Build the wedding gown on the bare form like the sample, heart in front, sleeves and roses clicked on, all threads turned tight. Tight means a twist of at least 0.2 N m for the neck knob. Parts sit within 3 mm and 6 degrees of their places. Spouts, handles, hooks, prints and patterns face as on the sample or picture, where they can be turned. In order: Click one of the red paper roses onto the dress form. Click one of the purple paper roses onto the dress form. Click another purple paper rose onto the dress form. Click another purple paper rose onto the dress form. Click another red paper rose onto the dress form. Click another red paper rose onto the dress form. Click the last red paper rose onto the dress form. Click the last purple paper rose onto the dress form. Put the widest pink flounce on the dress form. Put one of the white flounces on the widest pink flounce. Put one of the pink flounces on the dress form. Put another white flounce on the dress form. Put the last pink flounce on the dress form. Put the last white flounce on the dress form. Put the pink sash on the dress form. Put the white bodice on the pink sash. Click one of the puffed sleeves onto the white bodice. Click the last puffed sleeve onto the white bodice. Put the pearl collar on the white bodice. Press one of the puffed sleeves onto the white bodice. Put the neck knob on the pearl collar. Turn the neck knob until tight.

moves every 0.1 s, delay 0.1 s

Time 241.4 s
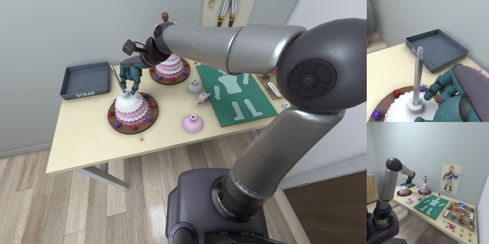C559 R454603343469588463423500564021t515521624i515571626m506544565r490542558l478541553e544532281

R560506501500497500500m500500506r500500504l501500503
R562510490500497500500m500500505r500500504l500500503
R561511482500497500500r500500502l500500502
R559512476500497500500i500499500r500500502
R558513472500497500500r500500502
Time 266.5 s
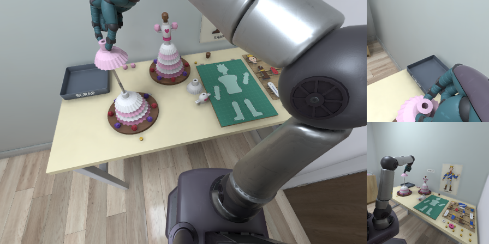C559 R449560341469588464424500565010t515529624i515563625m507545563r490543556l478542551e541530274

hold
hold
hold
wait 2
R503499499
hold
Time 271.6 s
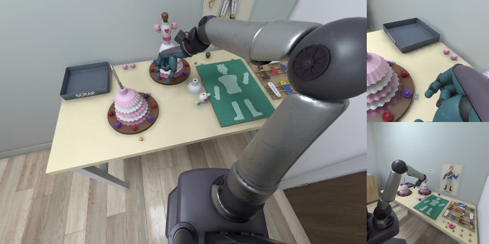C559 R485608362468587463424500565023t515520625i515573625m506543573r490540566l479538558e552535287

R558514522
R556513523
R552512522
R541512518
R528511513500500499500
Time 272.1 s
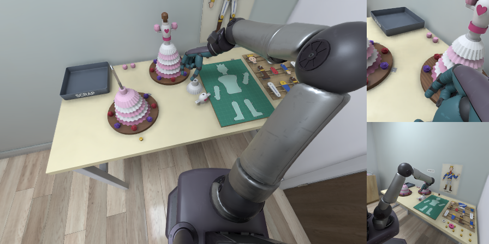C559 R508614372468587463424499565023t515520625i515573625m506543573r490540566l479539559e560539294

R515507507
Rm500500501
R502501500
hold
hold
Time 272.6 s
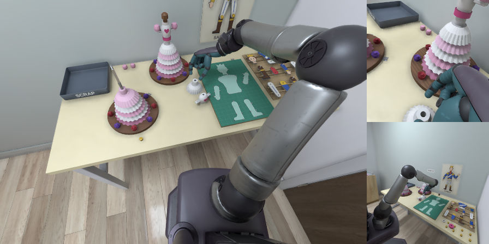C559 R516617376469588463424500565023t515520625i515573625m506543574r490540566l479539559e563542297

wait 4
R500508499
R500516500
R500521500
R500520500t500506500i500495500
R500515499
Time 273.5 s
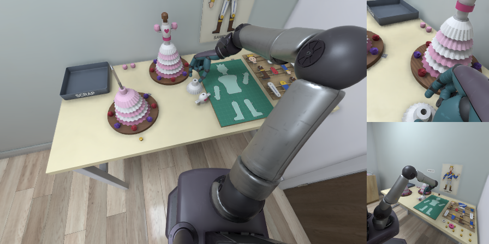C559 R516622376469588463424500565023t515520625i515573625m506543574r490540566l479539559e563543299

R501510499t500506500i500495500
Rt500505500i500495500
Rt500505500i500495500
Rt500505500i500495500
Rt500502500i500497500
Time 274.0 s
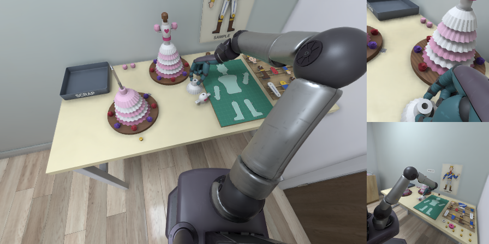C559 R516626376469588463424500565011t515529625i516566626m506543574r490540566l479539559e564544301

Rt500504499i500496499m500501500
Rt500508497i501492497m500500497r500500498l500500498
R498494499t500511496i501489496r500500497l501500497
R496483498t501510497i501490497m500500497
R489470495m500500497r500500497l501501497
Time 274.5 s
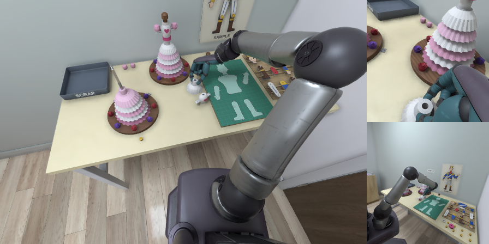C559 R516626376469588463424500565008t515530624i515564625m506543572r490540564l479539558e564544300

R481458491m500500497r500500497
R472452487m500500497l500500498
R466448484m500500497r500500497l500500498
R463448483m500500497l500500498
R462448482
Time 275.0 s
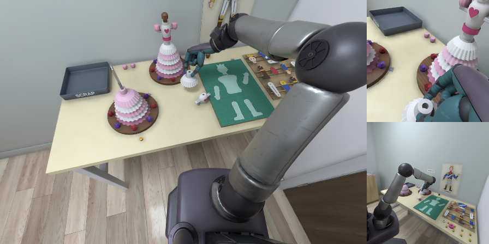C559 R507609373469588464424500565008t515530624i515564625m506544568r490540560l479540554e558538293

R462449480m500500497r500501498l500501498
R462449479
R462450478
R461451478i501491498m500501499r500501499l500501499
R461452476
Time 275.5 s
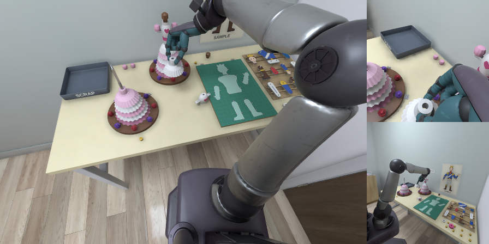C559 R491588365469588463424500565008t515530624i515564625m506544564r490541557l478541552e551533283

R459453474
R458456473m500501499r499501499
R457458472
R455462471
R452467469
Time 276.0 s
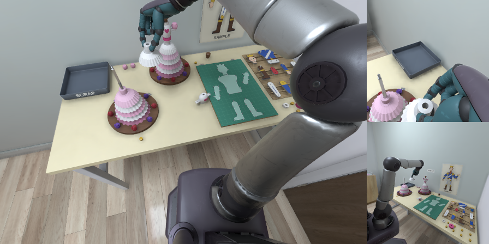C559 R473569355469588463424500565009t515531624i515564625m506545562r490542556l478542551e546531276

R452475469
R452483471500500501500
R459493476
R470501483
R483506490
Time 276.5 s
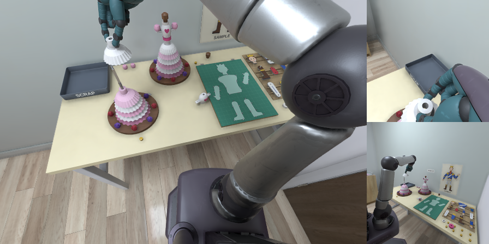C559 R453559343469588463424500565009t515531624i515564625m506545562r490542556l478542551e542530275

hold
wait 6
R502499499
hold
hold
hold
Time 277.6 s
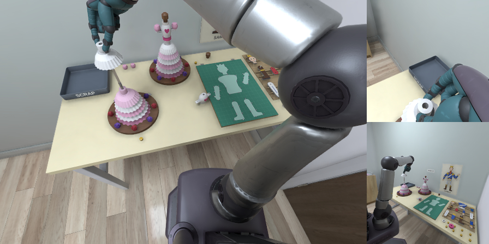C559 R448560340469588463424500565009t515531624i515564625m506545562r490542556l478542551e541530275

R501512498
R501525498
R501531498
R501528498
R501522498
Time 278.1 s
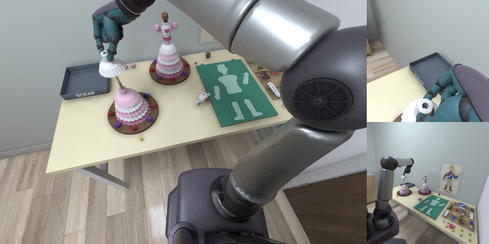C559 R448568340469588463424500565009t515531624i515564625m506545562r490542556l478542551e542530274

R501518498
R501516499
R501516499
R501521499
R501528499
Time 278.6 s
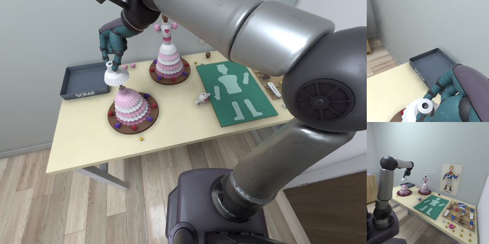C559 R448576340469588463424500565009t515531624i515564625m506545562r490542556l478542551e542530273

R501539499
R501545499
R501542499
R501533499
R501519499
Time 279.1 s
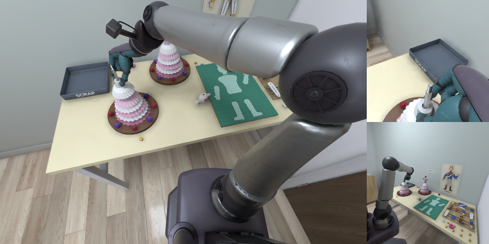C559 R448593340469587463424500565009t515531624i515564625m506545562r490542556l478542551e542530276

hold
R501502499
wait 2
Rt501504499i501495499
R501498499t500501500i500500501
R501497499t500498500i500502500
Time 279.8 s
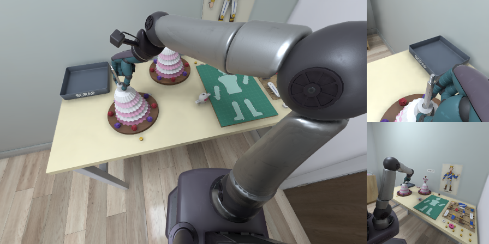C559 R448596340469588463424500565009t515530624i515564625m506545562r490542556l478542551e542531277

R502496499t500499500i500500499
R507490502t500498500i500502499
R515483505500501500500t500496500i500504500
R530481508501503500500t500487500i500515500m500499505r500500503l500498504
R544484507501504499500i500512500m500498507r500499504l500499503
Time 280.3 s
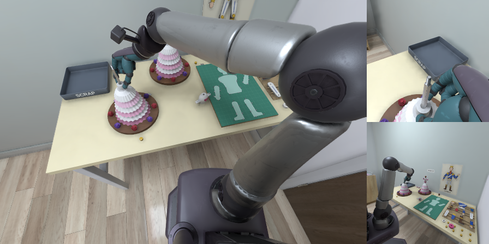C559 R450594341469588463424500565014t514528624i515568625m506545562r490542556l478542551e543530276

R557491506501506499500t501491500i500507500m500499508r500498507l501498506
R564498504500506499500m500500506l501500503
R568503503500507499500m500500505r500499504l500500503
R568506503501507499500t500499500l500500502
R568508502501507499500r500500502
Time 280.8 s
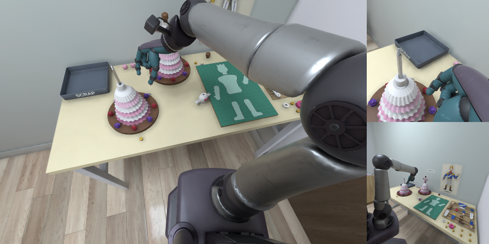C559 R473591344467588467430500571031t515515624i515579626m506544572r490540564l478540557e543529263

R568510502501507499500
R568511502500507499500l501500501
R568512502500507499500r500500501
R568513502500507499500
R568513502501507499500l500499501
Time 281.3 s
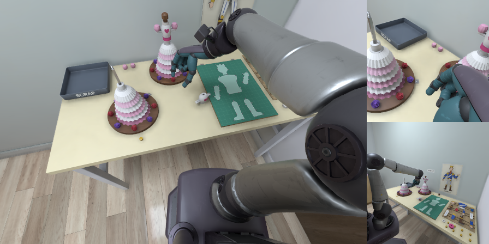C559 R501595345464589472438500578031t515515624i515579626m506543574r490540566l479540559e540528255

R567514501501507499500
R567515502501507499500
R567516502500507499500
R567516502500507499500
R567515502500507499500
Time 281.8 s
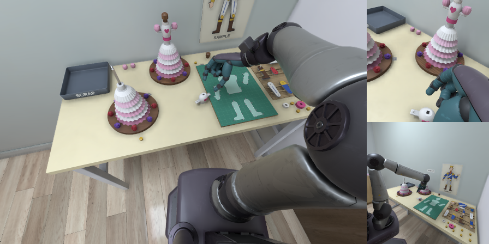C559 R530601347462590477447499585031t515515624i515579626m506543574r490540566l478539560e541528258

R566516502500507498500
R566516502500507498500
R566516502500507498500
R567516501501507499500
R566516501501507499500
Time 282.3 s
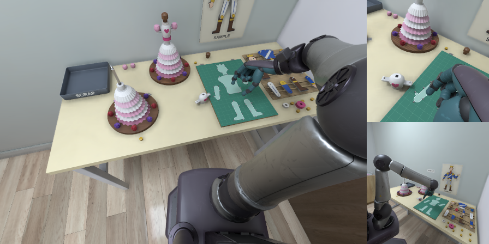C559 R558608348462590481456500590031t515515624i515579626m506543574r490540566l478539560e549529266

R566516501501507499500
R566515501500507499500e535510519
R567515501500507499500
R567515501500507499500
R566515500501507498500
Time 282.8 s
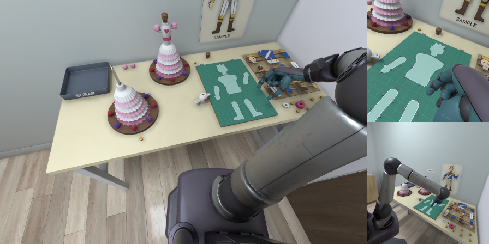C559 R586615349461591485465500594031t515515624i515579626m506543574r490540566l478539560e562533275

R566515500501508498500
R566514499501508498500
R566514499500507499500
R564513499500507499500
R559513498500507499500
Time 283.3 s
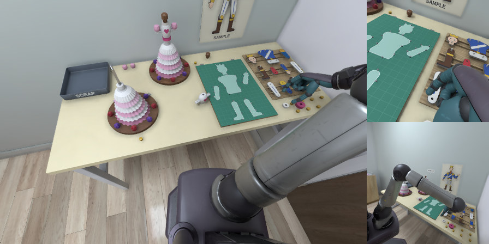C559 R614621349461592490476500597031t515515624i515579626m506543574r490540566l478539560e578541282

R547512498
R534511498500504499500
R519507499
R508503499
hold
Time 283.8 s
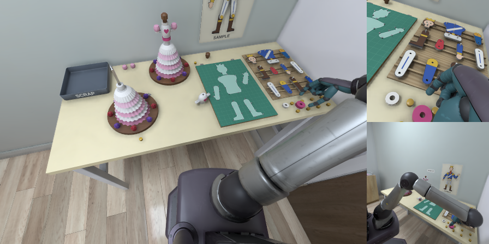C559 R633627349461592493483500599031t515515624i515579626m506543574r490540566l478539560e590550285

hold
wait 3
R497498500
hold
hold
hold
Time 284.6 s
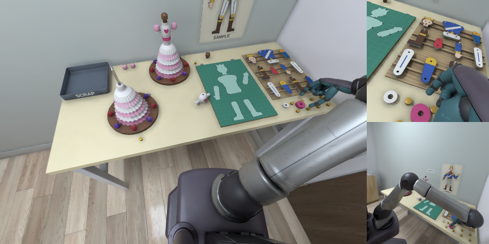C559 R634627349461592493483500599031t515515624i515579626m506543574r490540566l478539560e590550285

hold
R499508499
R499516499
R499521499
R500519499t500505500i500495500
R500514499
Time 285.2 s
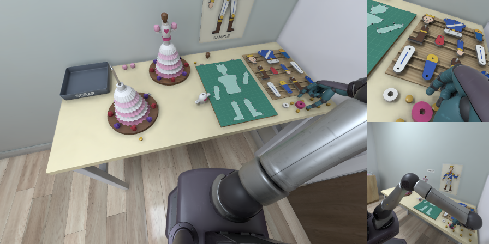C559 R633631349461592493483501599031t515515624i515579626m506543574r490540566l478539560e591551286

R500509499i500495500
Rt500504500i500494500
R499501499t500504500i500494500
Ri500494500
Rt500501500i500498500
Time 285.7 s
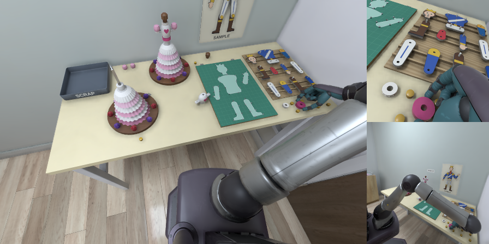C559 R634635349461592493483500599021t515521624i515571626m506543574r490540566l478539560e592552286

Rt500505499i501494498m500500499r500501499l501500499
Rt500509498i501490497m500500497r500500497l501500497
R496495500t500511498i501489497
R491486501t500507499i500494499m500500497r500500497l501500497
R479477504501499500500t501503500i500497500m500500497r500500497l501500497
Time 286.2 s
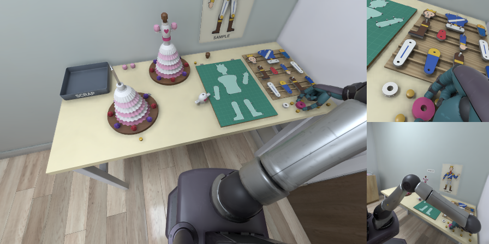C559 R633635349461592493483501599019t515522624i515568625m507543571r490540564l479539557e592552286

R463472506501497500500m500500497l500501498
R449470509500496500500r500501498
R440470510500495500500
R436471510500495500500
R435473509500495500500
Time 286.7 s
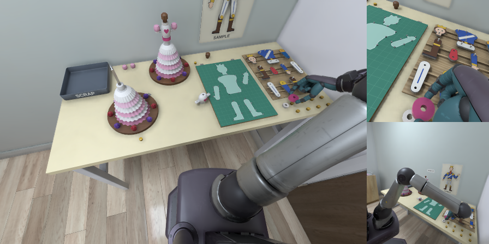C559 R618624352462592492479500598020t515521625i515569625m507543568r490540561l479540555e581543283

R434474508500495500500
R434474508500495500500
R433474507500495500500
R433474506500495500500
R433475505500495500500
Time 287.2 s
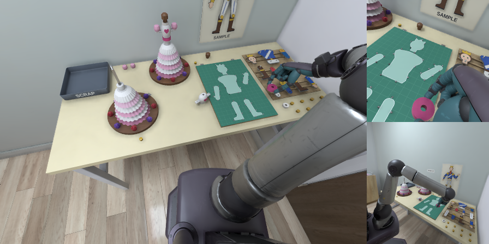C559 R590613356463592489472500596020t515521625i515569625m507543568r490541560l479540555e564534277

R433475504500494500500
R433476504500494501500
R433476503500495501500
R433476502500495501500
R433475500500495500500
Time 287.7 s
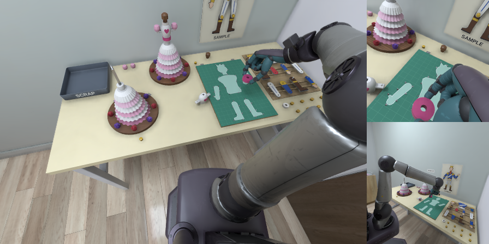C559 R562603358464592486465500594020t515521625i515569625m507543568r490541560l479540555e551530269

R434475499500495500500
R433476498501495500500
R433476497500495500500
R433477496500495500500
R433476495500495501500
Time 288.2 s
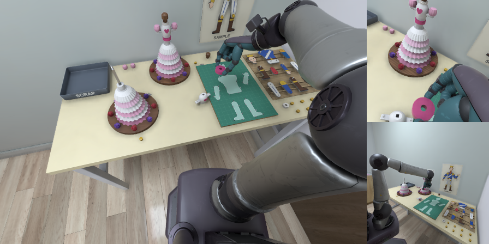C559 R533593358465592483458500591020t515521625i515569625m507543568r490541560l479540555e543528260

R433477493500495501500
R434477492501495501500
R434477490501495500500
R434478489500495500500
R434478488500495501500
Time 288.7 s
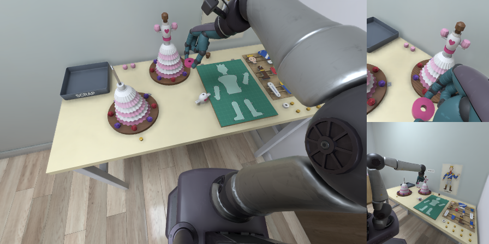C559 R505583356466592481451500587020t515521625i515569625m507543568r490541560l479540555e540528255

R434479486500495501500
R434479485500495501500
R434480483500495500500
R435482481500495500500
R436483479501495500500
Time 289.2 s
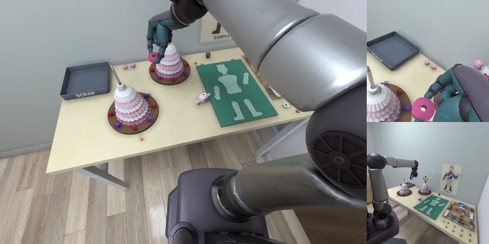C559 R476574350468592478445501583020t515521625i515569625m507543568r490541560l479540555e541528257

R438485478500495501500
R446489479500496501500
R458495483500497501500
R473499488
R486500493
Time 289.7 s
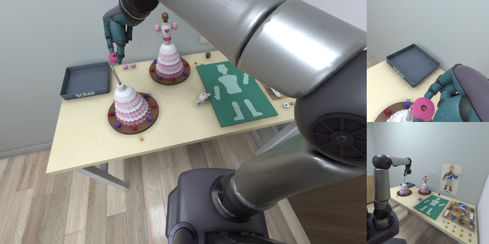C559 R452569342469592476439501579020t515521625i515569625m507543568r490541560l479540555e541529265

hold
R500499498500499501500t499504499
hold
hold
hold
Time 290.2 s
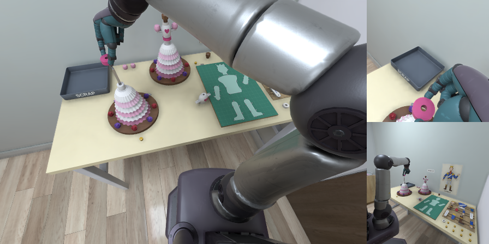C559 R448569340469592476438500579020t514521624i515569626m507543568r490541560l479540555e541529266

R501500500
hold
R501504500
R502510500
R502515500
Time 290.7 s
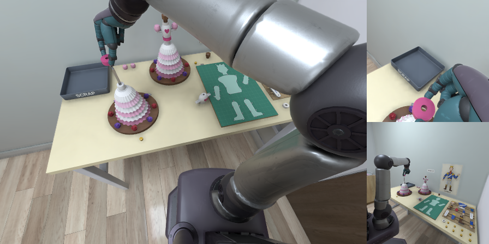C559 R448570341469592475438500578020t514521624i515569626m507543568r490541560l479540555e541529266

R502517500t502504499
R501517499
R501517499
R501523499
R501533499
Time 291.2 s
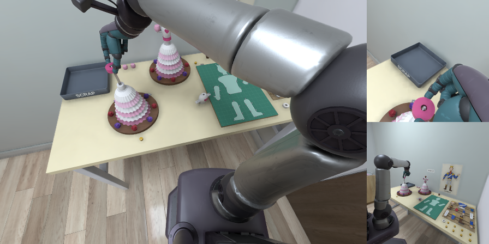C559 R448578341469592475438500578020t515522624i515569626m507543568r490541560l479540555e541529266

R501539499
R501537499
R501527499
hold
R501505499
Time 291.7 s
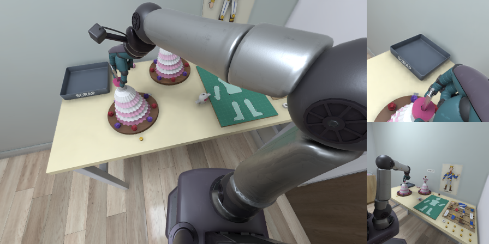C559 R448592341469592475438500578020t515521624i515569626m507543568r490541560l479540555e541529268

hold
hold
hold
Rt500504500
hold
R503500499
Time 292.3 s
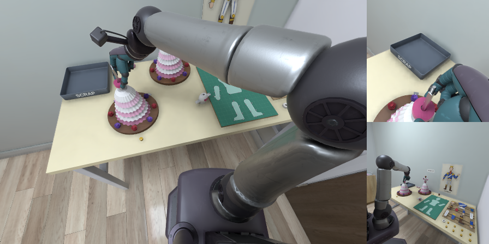C559 R448592341469592476438500578020t515521624i515569626m507543568r490541560l479540555e541529268

hold
hold
hold
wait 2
R501499499t500502500i501498500
R501498499t500501500i500499500
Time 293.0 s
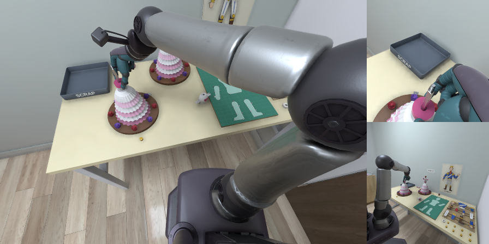C559 R448592341469592476438500578020t515522624i515569626m507543568r490541560l479540555e541529268

Rt500498500i500501500
R502496500t500499500
R507493502t500497500i500502500
R515490505501500499500t500496500i500504500
R528494509502500497500i500507500m500500503r500500502l500500502
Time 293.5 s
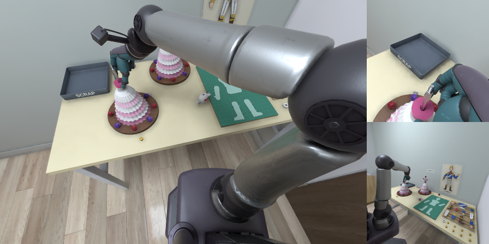C559 R449592341469592475438500578022t515520624i515571626m507543568r490541560l479540555e541529268

R540500512503500496500i500505500m500500505r500500503
R550510514505500494500r500501503
R557516514505500493500m500500503r500500502l500500502
R559521514506500493500r500500502
R560523513506500493500l500500502
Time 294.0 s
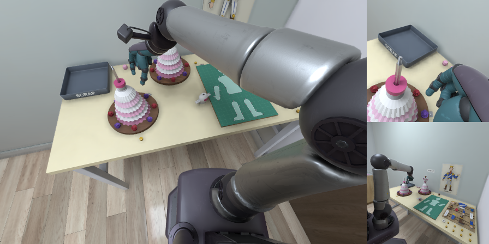C559 R466593346475595480438500578029t515516624i515577626m507543573r490541564l478540557e542528261

R560525511506500493500m500500501r500500502
R561525510506500492500
R561526508506500492500
R561527507506500492500l501499501
R560527505506500492500
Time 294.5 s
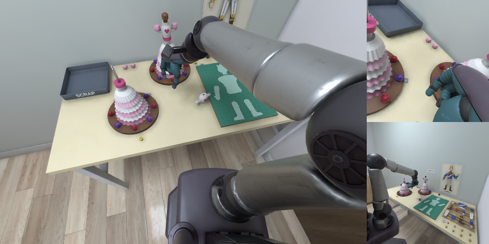C559 R491604352485598489438500578029t515516624i515577626m507543574r490541566l478540559e541528256

R560527504506500492500
R557527504505500493500
R553526504505500493500
R542524503504500494500
R531519502503500495500
